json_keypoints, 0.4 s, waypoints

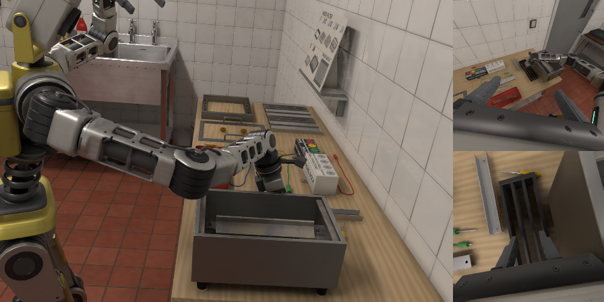R 607 -280 67, 35 -17 -92, -42 -91 0, 44. L 344 132 540, 46 -69 -56, -87 -48 -12, 110. Base. Camera -10 -1084 657, 43 81 -40, 90 -44 8
{"right": {"points": [564.9, -259.7, 177.0, 620.6, -250.7, 66.5, 593.7, -308.4, 66.6]}, "left": {"points": [288.8, 215.7, 606.1, 287.3, 101.4, 531.5, 400.4, 163.5, 547.5]}, "base": [0.0, 0.0, 0.000]}

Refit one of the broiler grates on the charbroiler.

{"right": {"points": [562.5, -258.2, 143.8, 618.2, -249.7, 33.3, 590.9, -307.1, 33.3]}, "left": {"points": [288.8, 215.8, 606.1, 287.3, 101.5, 531.5, 400.4, 163.6, 547.5]}, "base": [0.0, -0.1, 0.000]}
